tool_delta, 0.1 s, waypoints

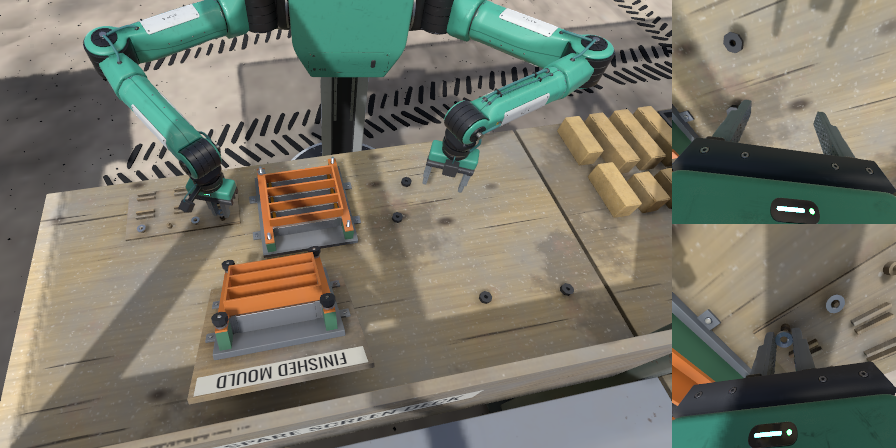R -292 909 617, 0 100 0, -98 0 20, 21. L 289 837 663, 0 100 0, 96 0 -28, 81. Base. Camera 953, 1 84 54, 100 -1 0

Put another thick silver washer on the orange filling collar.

R455446444500500510480 L501500500 B500500500
